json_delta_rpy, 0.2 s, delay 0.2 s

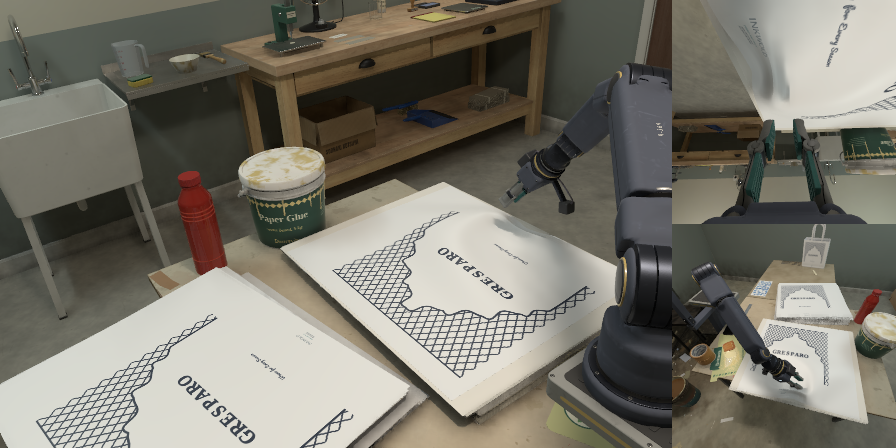R 649 -373 126, 63 1 -78, -1 100 0, 23. Camera -127 512 755, 76 -42 -50, -53 -84 -10

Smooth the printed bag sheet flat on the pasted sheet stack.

{"arm": {"position": {"x": -11.5, "y": 8.0, "z": 19.6}, "grip": 0.48}}
